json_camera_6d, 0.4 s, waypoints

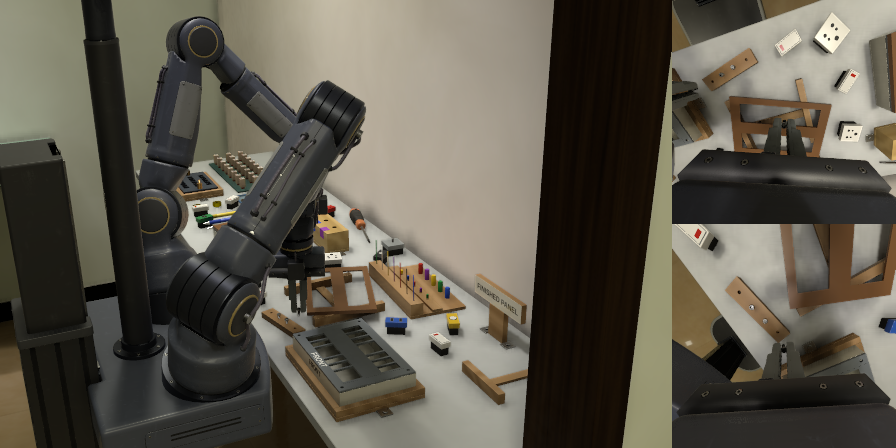R -76 165 1644, 2 93 36, 100 -2 0, 7. L -62 48 1780, 2 93 36, -5 -36 93, 7. Base. Camera 1576, -2 -93 -36
{"right": {"position": [-0.076, 0.165, 1.644], "rotation": [-0.007, -0.361, 0.933, 1.000, -0.025, -0.002], "gripper": 0.007}, "left": {"position": [-0.062, 0.048, 1.780], "rotation": [-0.998, 0.039, -0.043, -0.054, -0.360, 0.931], "gripper": 0.007}, "base": [0.000, 0.000, 0.000]}

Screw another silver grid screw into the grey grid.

{"right": {"position": [-0.016, 0.156, 1.569], "rotation": [-0.775, -0.213, 0.596, 0.632, -0.293, 0.717], "gripper": 0.000}, "left": {"position": [-0.066, 0.077, 1.695], "rotation": [-0.998, 0.039, -0.043, -0.054, -0.360, 0.931], "gripper": 0.000}, "base": [0.000, 0.000, 0.000]}
